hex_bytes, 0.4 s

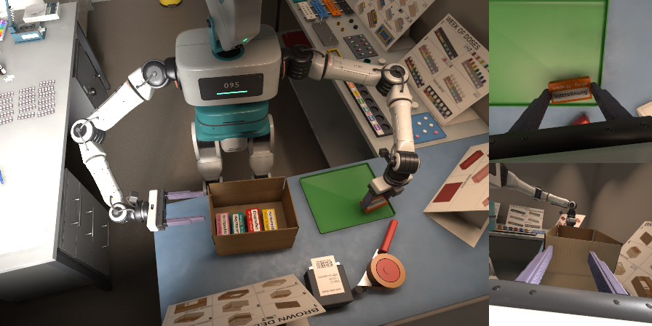R -156 924 428, 100 0 9, 9 1 -100, 76. L 463 1028 492, 0 100 0, 92 0 38, 87. Base. Camera 1086, -1 84 54, 100 1 0

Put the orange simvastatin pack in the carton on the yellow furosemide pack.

8008008008008008006818A94D34858027F04ED56F800800800
